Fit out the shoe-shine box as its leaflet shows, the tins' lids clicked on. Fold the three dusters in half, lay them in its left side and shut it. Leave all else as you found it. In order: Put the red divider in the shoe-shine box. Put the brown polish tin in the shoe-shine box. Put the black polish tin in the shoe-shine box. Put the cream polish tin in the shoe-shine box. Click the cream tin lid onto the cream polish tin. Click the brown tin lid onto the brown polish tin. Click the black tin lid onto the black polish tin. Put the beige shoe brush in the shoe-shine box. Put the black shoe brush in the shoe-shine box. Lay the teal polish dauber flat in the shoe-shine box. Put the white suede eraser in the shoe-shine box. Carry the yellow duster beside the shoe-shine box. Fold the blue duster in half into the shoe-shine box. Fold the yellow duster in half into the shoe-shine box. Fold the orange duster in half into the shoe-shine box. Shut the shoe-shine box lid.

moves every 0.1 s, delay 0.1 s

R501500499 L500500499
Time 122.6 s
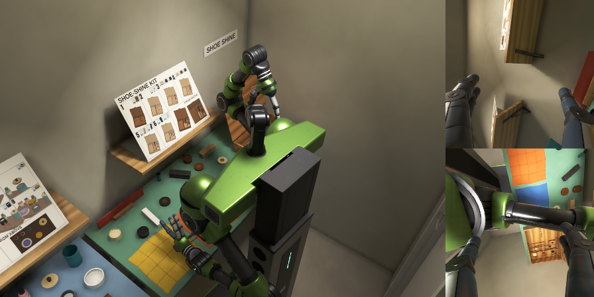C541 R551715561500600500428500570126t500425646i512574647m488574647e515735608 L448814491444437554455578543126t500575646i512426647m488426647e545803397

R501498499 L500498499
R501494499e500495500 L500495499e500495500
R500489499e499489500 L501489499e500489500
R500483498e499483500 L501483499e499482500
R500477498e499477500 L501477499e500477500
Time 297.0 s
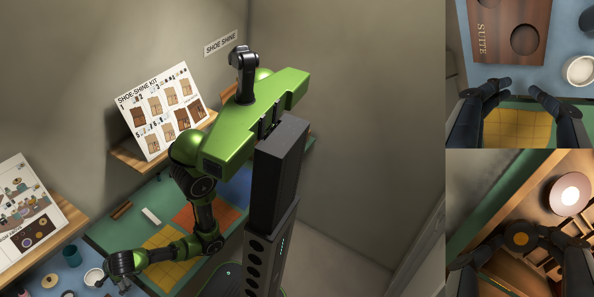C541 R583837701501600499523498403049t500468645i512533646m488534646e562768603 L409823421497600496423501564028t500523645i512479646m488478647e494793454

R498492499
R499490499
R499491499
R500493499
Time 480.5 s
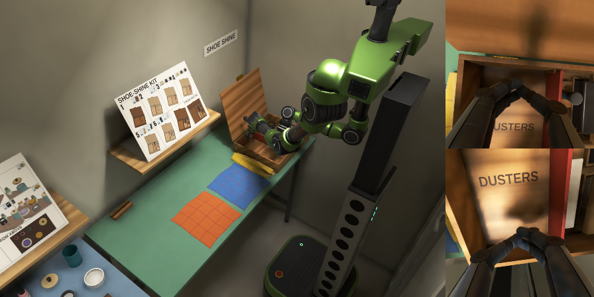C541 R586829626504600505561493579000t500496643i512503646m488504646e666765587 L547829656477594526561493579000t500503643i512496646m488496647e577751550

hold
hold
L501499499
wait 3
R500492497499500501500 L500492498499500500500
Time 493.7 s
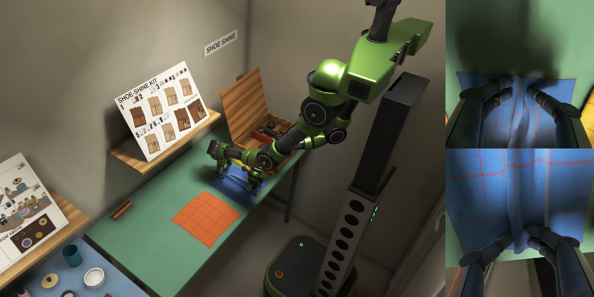C541 R548844564501600502562498578026t500479644i512522646m488522646e640762587 L509844595499600498562502579027t500522645i512478646m488478646e560754531

Rt500492502m500505501 Lt500506501i500495501
Rt500492501m500504501 Lt500506501i500495501
Rt500496501m500502500 Lt500501500i500499500m500501499
Rt500503500i500497500m500497500 Lt500496499i500503499m500504499
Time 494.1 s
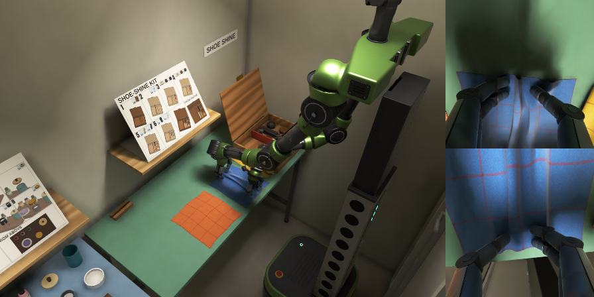C541 R548844564501600502562498578034t500474645i512525646m488526647e640762587 L509844595499600498562502579034t500526645i512475647m488475647e560754531

Rt500509498i500494499m500493499 Lt500492498i500507499m500507499
Rt500514495i500490497m500489497 Lt500488497i500509498m500508498
Rt500513496i500491497m500489497 Lt500492498
Rt500505499i500496499m500493499 Lt500497499i500505499m500503499
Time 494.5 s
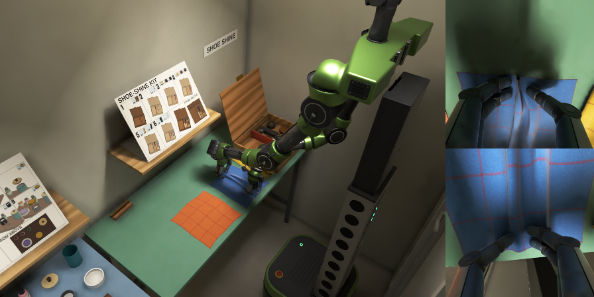C541 R548844564501600502562498578011t500488641i512515644m488517644e640762587 L509844595499600498561502579016t500516643i512483645m488483644e560754531

Rt500499502i500500501m500499501 Lt500501501m500501501
Rt500496503 Li500500501m500499501
Rm500501501 Lt500503502i500499501
Ri500501501 Lm500499501
Rt500498501m500502501 Lm500499501
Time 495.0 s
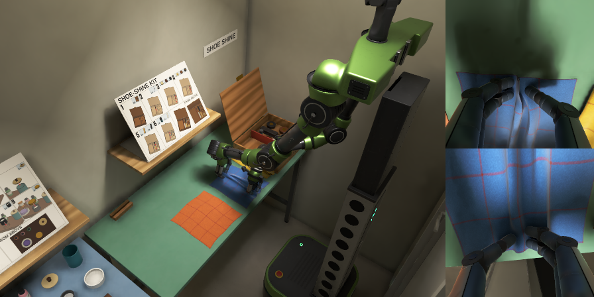C541 R548844564501600502562498578015t500485644i512517646m488517645e640762587 L509844595499600498562502579018t500518645i512483646m488483646e560754531

Ri500501501
Li500499501
Rt500498501
hold
R501501500
R501501500501500499500t500497501i500502501m500502501 Lt500502501i500498501m500498501
Rt500495501i500503501m500503501 Lt500503501i500497501m500497501
Rt500494501i500504501m500504501 Lt500503501i500496501
R501501500500500500500t500493501 Lt500503500m500497500
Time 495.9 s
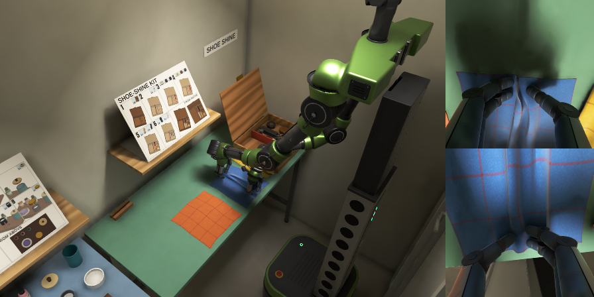C541 R548844564502600503562497578018t500483644i512518646m488518646e640762587 L509844595499600498562502579021t500519645i512482646m488482647e560754531

Rt500493501i500504500m500504501 Lt500504500i500496500m500497500
Rt500498501i500501500m500501501 Lt500499500i500499500m500501500
Rt500503500i500497500m500498500 Lt500499500m500501500
Rt500508498i500492498m500494498 Lt500494499i500505500m500505499
Rt500513496i500489497m500491497 Lt500489496i500509498m500509497
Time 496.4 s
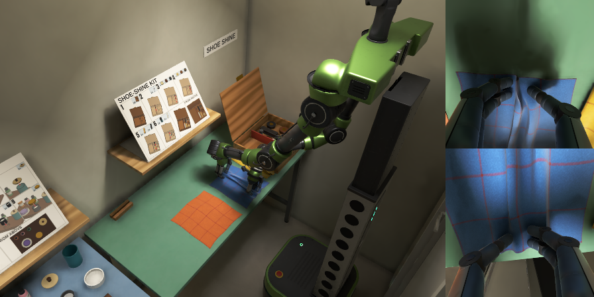C541 R548844564501600502562497579021t500481645i512519646m488519646e640762587 L509844595499600498562502579023t500520645i512481646m488481647e560754531

Rt500514494i500489496m500489496 Lt500483493i500514495m500513495
Rt500512495i500490497m500489497 Lt500482492i500516494m500514495
R501500499t500505499i500495499m500494499 Lt500490496i500510497m500509497
Rt500504499i500496499m500495499 Lt500493498i500507498m500508498
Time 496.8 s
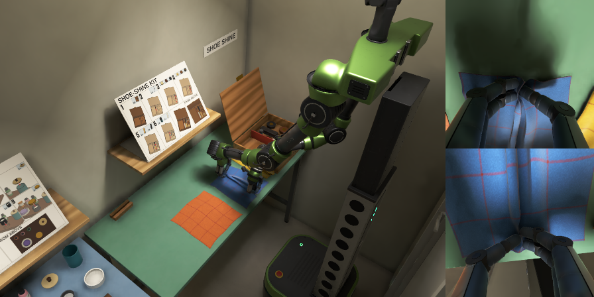C541 R548844564502600502562497578000t500495640i512508643m488508643e640762587 L509844595499600498562502579000t500506640i512492643m488491643e560754531

Rt500504499i500495499
Rt500502500i500496500m500497500 Li500507498m500507498
Rt500509496i500491497m500492497 Lt500487493i500512495m500512495
Rt500515492i500486494m500487495 Lt500485492i500514494m500514494
Rt500516491i500485493m500486494 Lt500484492
Li500514494
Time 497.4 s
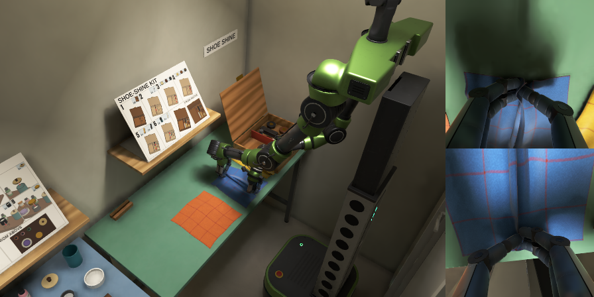C541 R548845564502600502562497578000t500496641i512507644m488507644e640762587 L509844595499600498562502579000t500507641i512492644m488493644e560754531

Lm500514494
hold
Lt500484491i500515493
hold
hold
hold
hold
Lm500514493
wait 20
R501498500t500515492i500487494 L501497500
R501496500499500501500t500506497i500494497m500495498 L501495500
R501494500t500492502i500506501m500506501 L501493500
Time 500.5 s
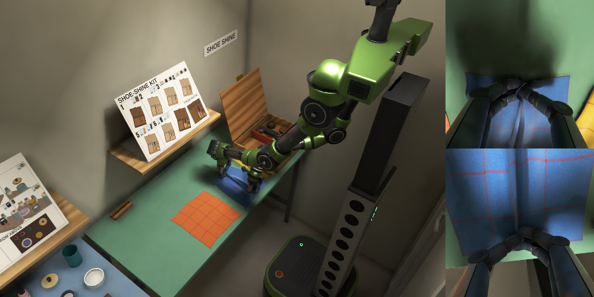C541 R548844564501600502562497578000t500495641i512507644m488506644e640762587 L509844595499600498561502579000t500506641i512492644m488493644e560754531

R501494500t500487504i500509502m500510502 L501493500
Rt500481505i500515503m500516503 L501492500
Rt500490503i500508502m500509502 L501492500
Rt500491501i500509501m500509501 L501492500
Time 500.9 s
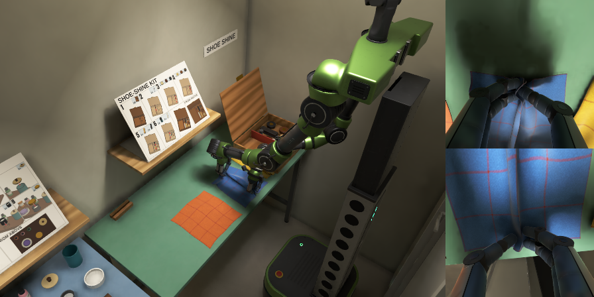C541 R548843564501600502562498579020t500481645i512517646m488518646e641762587 L509842595499600498562502579000t500506641i512493644m488493644e561755530

Rt500497500i500504500m500504500 L501493500
Rt500494500i500506500m500506500 L502495500
hold
hold
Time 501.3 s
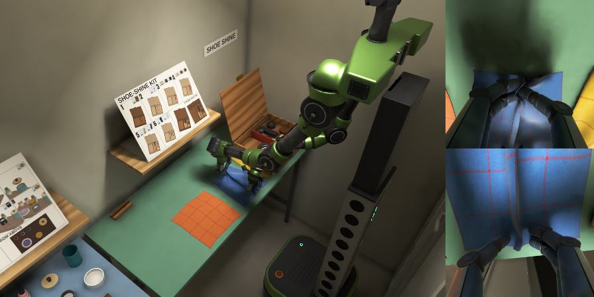C541 R548843564501600502562498579032t500475646i512524647m488524647e641762587 L509840595499600498561502579000t500506641i512493644m488493644e562755530

hold
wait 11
Rt500497500i500504500m500504500 L501496499
R500500500t500496500 L502493499
L502490499
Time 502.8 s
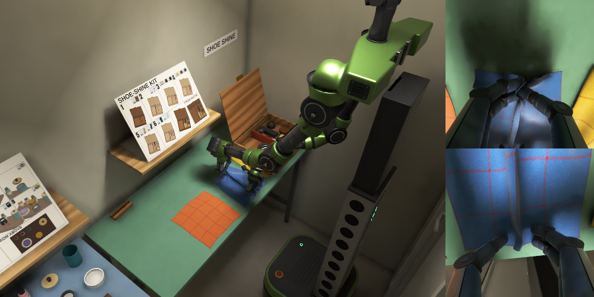C541 R548843564501600502562498579041t500470646i512528647m488529647e641762587 L509839595499600498562502579000t500506641i512493644m488493644e562755530

R500501500 L502490499
R500501500 L502490499
L502490499
R499500500 L502489499
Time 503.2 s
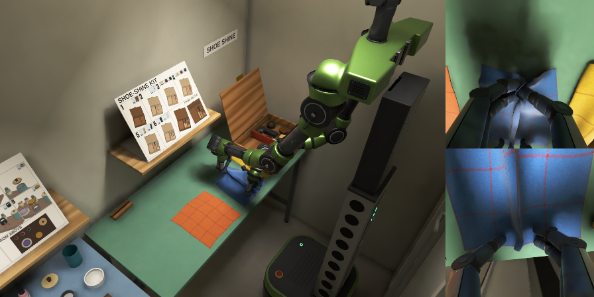C541 R547843564501600502562498578044t500469646i512530647m488530647e640762587 L509836595499600498561502579000t500506641i512493644m488493644e563756529

L502490499
L502493499
L502496499
hold
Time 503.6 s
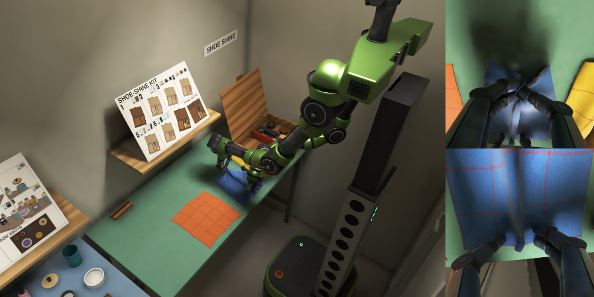C541 R547843564501600502562498578044t500469646i512530647m488530647e640762587 L509833595499600498561502579000t500506641i512493644m488494644e564757528

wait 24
R501500500
R499500502
R497500503
R497500503
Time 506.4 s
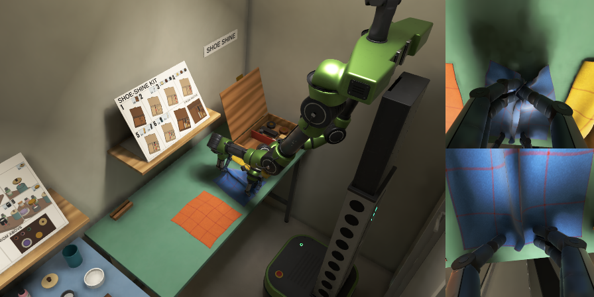C541 R546844564501600501562498578044t500469646i512530647m488530647e639762587 L510833595499600498561502579000t500506641i512493644m488494644e564757528

R499501502
hold
R501501500
hold
R501501500t500505500i500495500m500496500
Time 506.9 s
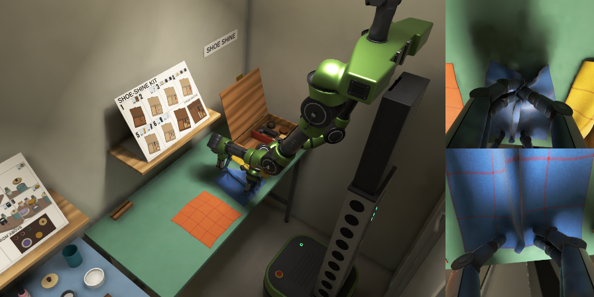C541 R546844565501600501562499579044t500469646i512530647m488530647e638762587 L510833595499600498561502579000t500506641i512493644m488494644e564757528

Rm500495500
Rt500506500i500494500m500495500
Rt500506500i500494500m500495500
Rt500506500i500494500m500495500
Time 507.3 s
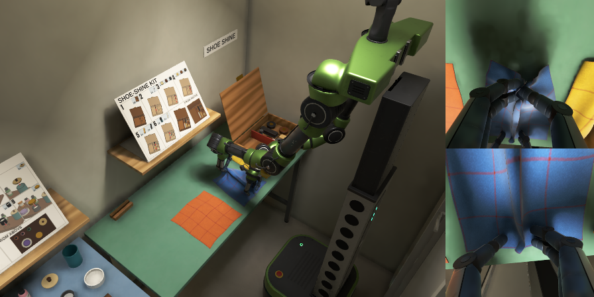C541 R545844565500600501562499579035t500472646i512523647m488525647e638762587 L509833594499600498561502579000t500506641i512493644m488494644e564757528

Rt500501500i500494500m500495500
Rt500500499i500494500m500495500
Ri500494500m500495500
Ri500494500m500495500
